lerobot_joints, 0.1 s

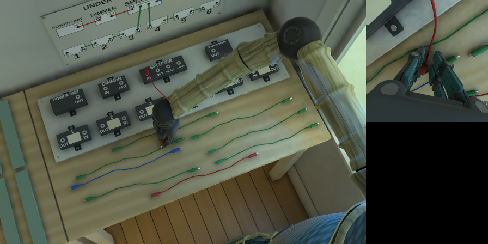R joints 94 12 50 92 94 49 135, 702 56 26, 0 2 -100, -85 -52 -1, 20. Torso joints 778. Camera 224 287 1571, 30 -19 -94, -53 -85 0
{"j1.pos": 94.3, "j2.pos": 12.1, "j3.pos": 49.8, "j4.pos": 92.1, "j5.pos": 94.3, "j6.pos": 49.5, "j7.pos": 135.3, "grip.pos": 18, "t1.pos": 777.5}

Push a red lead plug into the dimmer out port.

{"j1.pos": 94.0, "j2.pos": 12.0, "j3.pos": 49.6, "j4.pos": 91.9, "j5.pos": 94.1, "j6.pos": 49.2, "j7.pos": 135.4, "grip.pos": 18, "t1.pos": 777.5}
